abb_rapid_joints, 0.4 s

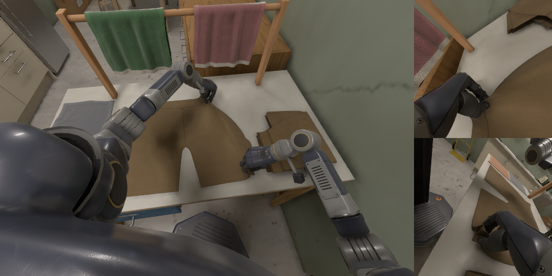R joints 39 36 -73 88 70 -87 -73, 385 -50 815, 1 0 -100, -34 94 0, 6, tips 15 44 123, 21 69 125, 4 61 125, -13 53 122, -28 54 109. L joints 35 57 -59 50 66 -57 -36, 656 239 838, 0 0 -100, -82 58 0, 0, tips 15 -34 125, 21 -49 125, 6 -50 126, -12 -47 122, -27 -49 109. Torso joints 591. Base. Head 22 58. Camera 98 26 1438, 49 20 -85, 37 -93 0
T_ROB_R: MoveAbsJ [39.4,36.2,-73.3,87.7,70.3,-86.7,-73.2], vmax, fine, tool0;
T_ROB_R: g_MoveTo 6.2;
T_ROB_R: Set_thumb [15.2,43.8,123.3];
T_ROB_R: Set_index [20.8,68.8,124.7];
T_ROB_R: Set_middle [4.4,61.3,124.8];
T_ROB_R: Set_ring [-13.0,52.9,121.9];
T_ROB_R: Set_little [-28.0,53.7,109.3];
T_ROB_L: MoveAbsJ [34.5,56.9,-58.7,49.6,66.4,-57.0,-35.7], vmax, fine, tool0;
T_ROB_L: g_MoveTo 0.5;
T_ROB_L: Set_thumb [14.8,-33.9,124.5];
T_ROB_L: Set_index [20.9,-48.7,125.1];
T_ROB_L: Set_middle [5.6,-50.1,125.6];
T_ROB_L: Set_ring [-12.5,-47.4,122.2];
T_ROB_L: Set_little [-27.1,-48.7,109.4];
Set_torso [591.2];
Set_base [0.0,0.0,0.0];
Set_head [21.9,57.9];

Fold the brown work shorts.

T_ROB_R: MoveAbsJ [39.4,35.8,-73.5,87.2,70.0,-86.4,-73.7], vmax, fine, tool0;
T_ROB_R: g_MoveTo 0.0;
T_ROB_R: Set_thumb [20.9,81.1,99.5];
T_ROB_R: Set_index [19.9,46.3,117.4];
T_ROB_R: Set_middle [4.4,49.8,119.8];
T_ROB_R: Set_ring [-12.9,60.0,121.5];
T_ROB_R: Set_little [-27.3,62.2,108.8];
T_ROB_L: MoveAbsJ [34.4,57.0,-58.7,49.4,66.5,-57.1,-35.8], vmax, fine, tool0;
T_ROB_L: g_MoveTo 0.0;
T_ROB_L: Set_thumb [20.8,-78.6,99.5];
T_ROB_L: Set_index [18.1,-23.5,111.1];
T_ROB_L: Set_middle [4.9,-36.6,118.1];
T_ROB_L: Set_ring [-12.4,-47.9,122.0];
T_ROB_L: Set_little [-27.5,-49.4,109.4];
Set_base [-0.1,0.0,0.0];
Set_head [21.7,57.8];
